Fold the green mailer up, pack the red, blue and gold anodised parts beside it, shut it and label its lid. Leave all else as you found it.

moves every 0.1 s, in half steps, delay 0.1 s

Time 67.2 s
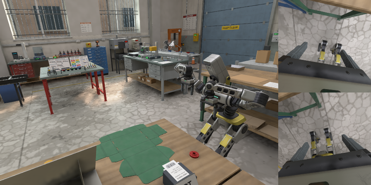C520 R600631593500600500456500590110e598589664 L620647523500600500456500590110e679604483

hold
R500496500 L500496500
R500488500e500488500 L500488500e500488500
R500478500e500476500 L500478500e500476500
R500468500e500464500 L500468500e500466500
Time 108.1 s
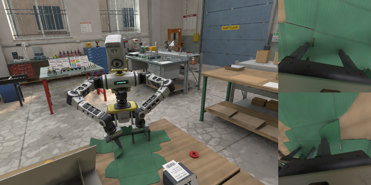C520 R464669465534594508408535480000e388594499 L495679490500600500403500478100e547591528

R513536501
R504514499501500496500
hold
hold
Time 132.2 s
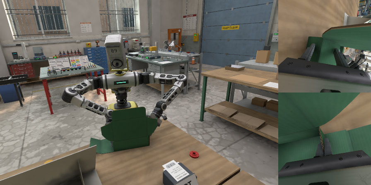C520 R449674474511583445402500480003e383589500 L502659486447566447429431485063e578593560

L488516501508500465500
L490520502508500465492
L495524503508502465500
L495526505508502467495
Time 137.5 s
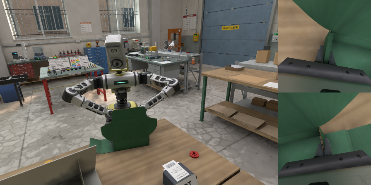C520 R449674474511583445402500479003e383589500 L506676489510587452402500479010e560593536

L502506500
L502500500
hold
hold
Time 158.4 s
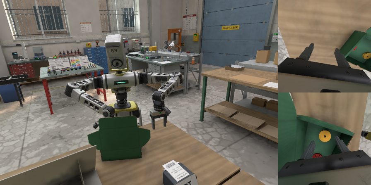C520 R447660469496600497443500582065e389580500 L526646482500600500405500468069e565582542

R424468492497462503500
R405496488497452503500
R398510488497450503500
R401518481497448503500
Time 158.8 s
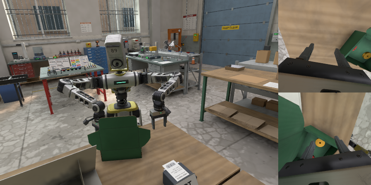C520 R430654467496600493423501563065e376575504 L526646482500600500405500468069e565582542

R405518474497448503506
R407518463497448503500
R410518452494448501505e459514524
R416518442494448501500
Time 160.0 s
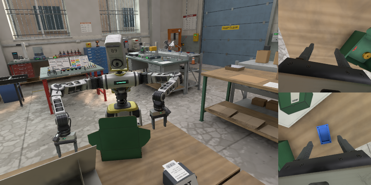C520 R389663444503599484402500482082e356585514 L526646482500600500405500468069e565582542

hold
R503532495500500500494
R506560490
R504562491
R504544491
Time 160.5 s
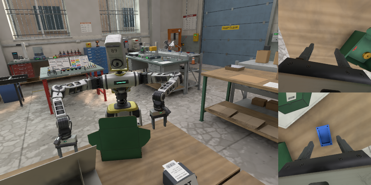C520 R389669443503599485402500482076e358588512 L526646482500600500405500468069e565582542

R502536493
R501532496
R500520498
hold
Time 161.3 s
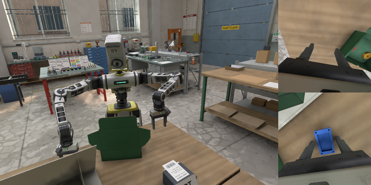C520 R390679442503599484402500482056e362593510 L526646482500600500405500468069e565582542

R500500500500500500490
R500500500500500500490
R500500500500500500490
R500494500
R500466502
R499436502e486464510
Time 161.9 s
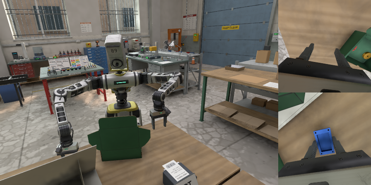C520 R390676442503599485402500482050e361592510 L526646482500600500405500468069e565582542

R499422502e484458512
R499428504e488466509
R500454502
R500478500
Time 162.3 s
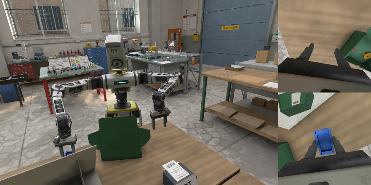C520 R389662442503599484402500482050e358586512 L526646482500600500405500468069e565582542

R500494500
hold
hold
L489496531500498500500
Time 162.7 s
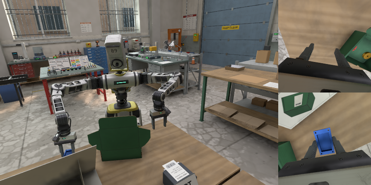C520 R390661442503599485402500482050e358584513 L526646482500600500405500468069e565582542

L478490563500496500500
L476486578500494500500
L475488576500494500500e525484535
L475490574500494500500
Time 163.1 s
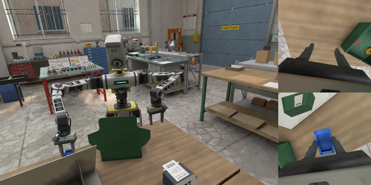C520 R390661442503599485402500482050e358584513 L521643496500600500407500464069e570579549

L477490567
L484492543
L493498520502498501500
hold
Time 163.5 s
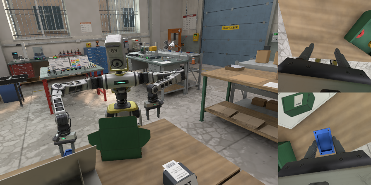C520 R389661442503599484402500482050e358584513 L518642506500600500407500462069e573578552

hold
hold
B502500495
B509500481
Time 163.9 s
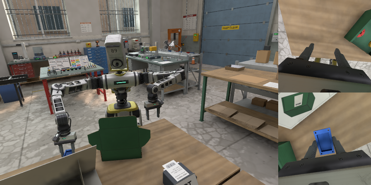C520 R389661443503599484401500483050e358584513 L517642506500600500407500462069e573579552

R498500500 L500500498 B518499465
B522499457
L497500497 B519499463
B510500480
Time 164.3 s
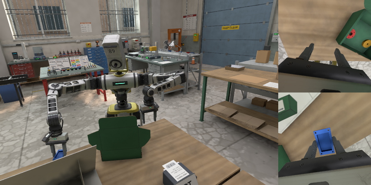C520 R375661442501599484400500493050e352584515 L509642493500600501404500471069e569579536

hold
R504496501 L503500503
L502500501
hold
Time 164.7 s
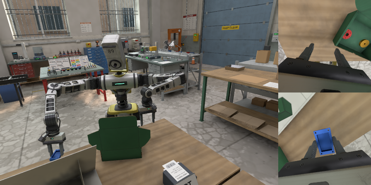C520 R373661443501599484400500494050e350584516 L508642491500600500404500473069e568579530

hold
hold
R539494517 L535508483500498500500
R577488537 L570514466500494500500
R595482545 L587518460500492500500
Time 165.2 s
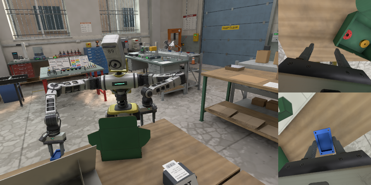C520 R378660445501599484400500495050e350583517 L512643488500600500404500472069e570580532

R593482545 L581516462498494499500
R593486543 L550510476500496498500
R593486543e526480481 L517502494500498500500
R594484541e534476477
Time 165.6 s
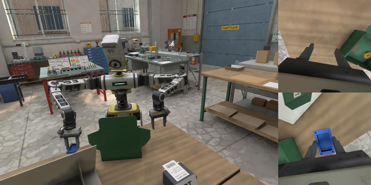C520 R398657454501599484400500495050e353579514 L526646482500600500405500468069e573582536

R595484536e541480474
R598486530e550484469 L500500498
R598486521e561488464
R600484515e568488465
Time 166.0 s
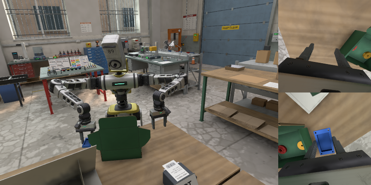C520 R419654462501599484400500495050e364575507 L526646482500600500405500468069e573582536

R601484508e576492465
R602484504e579496468
R601484502e584494473
R603486502
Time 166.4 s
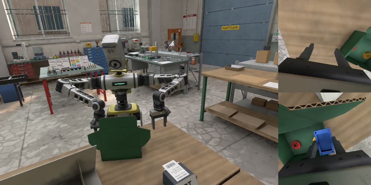C520 R441650463501599484400500495050e381573500 L526646482500600500405500468069e573582536

R601488500
R587510502500498500500
R568536502
R539570501
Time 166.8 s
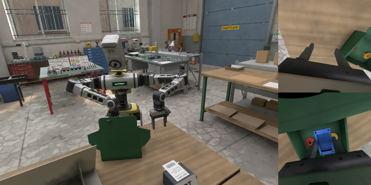C520 R461651463500599485400499494050e398577497 L526646482500600500405500468069e573582536

R512592499
R498600499
R498592500
R500566500
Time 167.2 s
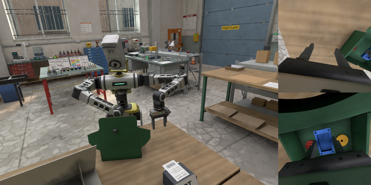C520 R464668463501599485400500494050e402585496 L526646482500600500405500468069e573582536

R500538500
R498516500
R498504500500500500514
hold
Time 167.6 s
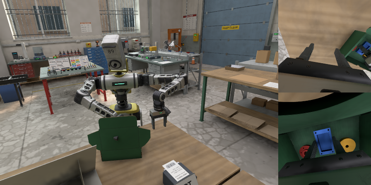C520 R464678463501599484400500494050e404591496 L526646482500600500405500468069e573582536

hold
R500500500
R500494500 L500498498500496500497
R500458500e496466501 L494490483500480502500
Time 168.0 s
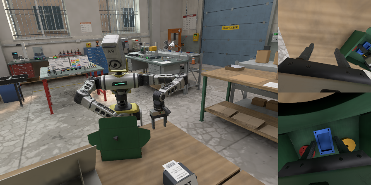C520 R464677463501599485400500494064e404591496 L526646482500600500405500468069e573582536

R500418500 L486482468503462503500e479486474
R498400500 L482478461505452503497
R492402502502504500500 L484478461503450503495
R468414504503516497500 L484480461503450505500
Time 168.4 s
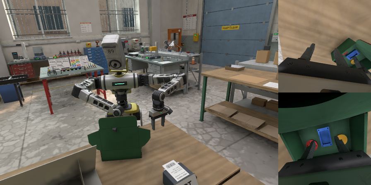C520 R464661463501599484400500494064e401582496 L523642475498600502418499443061e569580531

R441430504505528497500 L486478460503450505497
R419448505507538494500 L484478459503450503500
R409462506507544494500 L484478459503450503497
R405468509509546494500 L484478459503450505500
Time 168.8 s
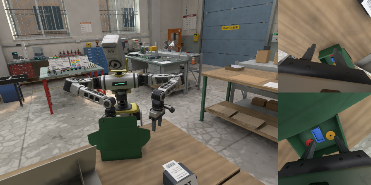C520 R448646465501599488402504521064e384572500 L519637465493600503449499414055e562578524

R405470509509548496500 L484478461503452505497
R405468509509548496500 L484478461503452503500
R403468507509546496500e424484541 L484478459503450503500
R403468507509546494500 L484478459503450503500
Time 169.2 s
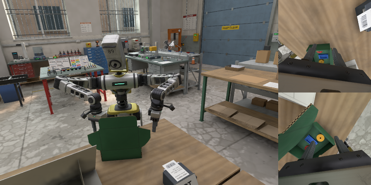C520 R430639466502600493414505550064e370569506 L516632458489599503479500402052e558578520

R407468506509546494500 L487480462503454503500
R414470502509546494500 L492488475501472504500
R425472496509548496496 L498496490499490502497
R448476480509550496500 L500500500
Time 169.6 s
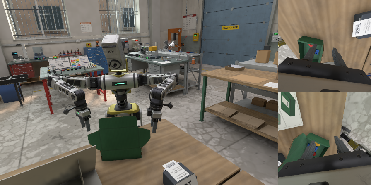C520 R409632467506600499440505580060e353569517 L514629451486599501506502400049e552576516

R476480463509550494496
R511488444509548494500e538492472
R536494429507548496495 Le498492500
R551498424507546496500
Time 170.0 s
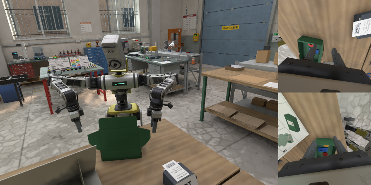C520 R408629458510599502469501595050e356568515 L514629451486599501506501400049e552576516

R553500430507540494500
R536502454503526495500
R518500479500512498500
R504500493
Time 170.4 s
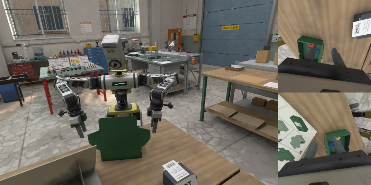C520 R416629446514599503494498600051e370569506 L514629451486599501506501400049e552575516

hold
hold
hold
R528510506500500500488 L471512501500500500489
